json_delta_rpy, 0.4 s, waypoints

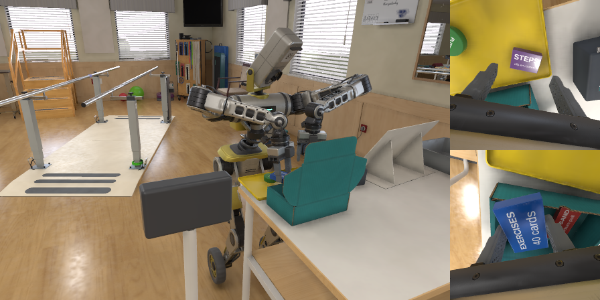R 463 -92 916, 18 9 -98, -47 88 0, 58. L 340 106 911, 5 -3 -100, 43 90 0, 81. Base. Camera 1340 -657 1399, -88 33 -35, 35 94 1

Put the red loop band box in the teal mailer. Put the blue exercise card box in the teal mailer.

{"right": {"position": {"x": 55.3, "y": 22.7, "z": -5.0}, "rotation": {"roll": 0.2, "pitch": -0.2, "yaw": -21.7}, "grip": 0.48}, "left": {"position": {"x": 0.5, "y": 0.0, "z": -0.1}, "rotation": {"roll": 0.0, "pitch": 0.1, "yaw": 0.1}}, "base": {"forward": 0.0, "left": 0.1, "turn_left": 0.0}}
